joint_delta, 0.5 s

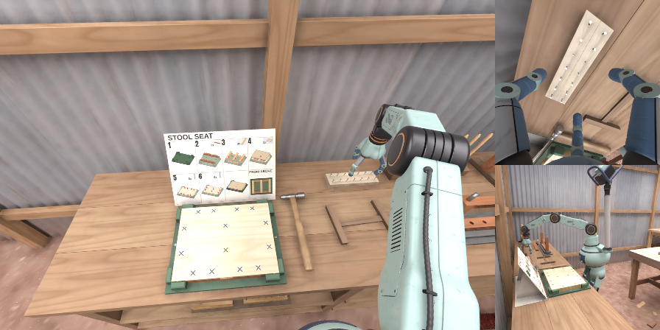R joints 28 64 48 3 63 152, 598 -319 890, 0 0 -100, -100 1 0, 104, tips 0 -60 147, 52 30 147, -52 30 147. Torso joints 313. Base. Head -5 48. Camera 47 203 1563, 67 -6 -74, -9 -100 0

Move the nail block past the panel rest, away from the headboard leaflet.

R504525509501466495501t500500500i500500500m500500500 B500500500
